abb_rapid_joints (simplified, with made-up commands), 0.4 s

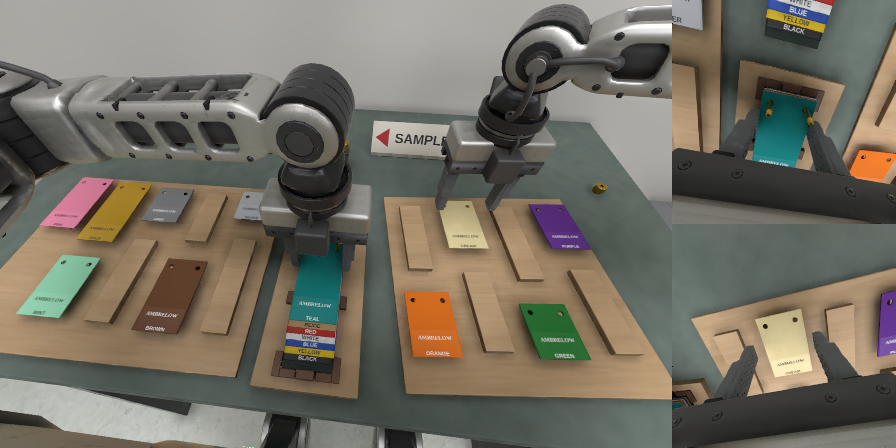R joints 104 40 -108 105 -82 79 -122, 434 -155 52, 0 0 -100, 8 -100 0, 66. L joints 80 26 -83 122 83 -97 95, 318 50 39, 1 0 -100, -1 -100 0, 57. Torso joints 358. Base. Head 6 52. Camera 115 8 374, 62 7 -78, 11 -99 0
T_ROB_R: MoveAbsJ [104.1,39.7,-108.0,104.8,-81.9,78.6,-122.2], v10, fine, tool0;
T_ROB_R: g_MoveTo 66.2;
T_ROB_L: MoveAbsJ [80.0,26.4,-83.0,122.2,83.4,-96.9,94.6], v10, fine, tool0;
T_ROB_L: g_MoveTo 57.3;
Set_torso [357.7];
Set_base [0.0,0.0,0.0];
Set_head [6.2,51.6];

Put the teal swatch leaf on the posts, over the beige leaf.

T_ROB_L: g_MoveTo 72.3;
